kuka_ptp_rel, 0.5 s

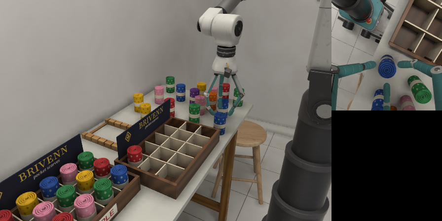R joints 90 50 -123 126 -112 64 -96, 304 -171 96, 0 0 -100, 100 -7 0, 54, tips 0 -33 199, 28 17 199, -29 17 200. Torso joints 487. Base. Camera 28 640 531, 48 -75 -46, -85 -53 -2

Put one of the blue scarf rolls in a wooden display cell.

PTP_REL {A1 -2.45, A2 -0.85, A3 -0.40, A4 -1.90, A5 -2.13, A6 -1.42, A7 0.31}
GRIP(53.9)
